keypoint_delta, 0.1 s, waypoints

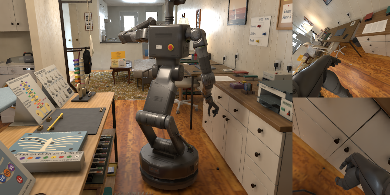R 571 749 2029, -17 99 -2, 98 17 13, 15, tips 15 26 124, 15 68 126, 6 43 74, -10 40 66, -21 39 59. L 113 130 2480, -4 100 1, -53 -1 -85, 96, tips 15 12 123, 21 -106 124, 4 -106 125, -13 -107 122, -28 -104 102. Base. Camera 1297, 0 27 96, 100 2 0

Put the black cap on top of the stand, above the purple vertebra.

R499499501496500497505502498t500500500i500500500m500500500r500500500l500500500 L499500501500500499500501499 B500500488
